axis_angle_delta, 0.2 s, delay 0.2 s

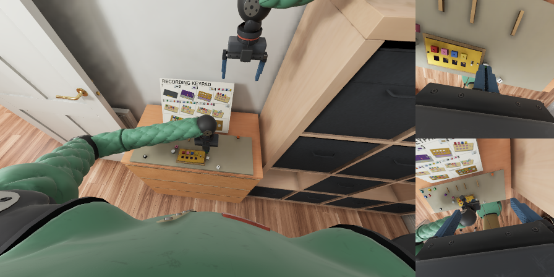R 637 -62 460, 0 0 -100, 0 -100 0, 110. L 522 51 93, 1 0 -100, 1 -100 0, 4. Camera 134 7 804, 54 5 -84, 10 -100 0

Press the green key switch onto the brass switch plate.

right position: 0.0 0.2 0.0; rotation: -0.52 -0.83 0.18 0.1
left position: -1.7 10.3 -1.1; rotation: 0.07 0.40 -0.91 1.4; gripper: 0.0
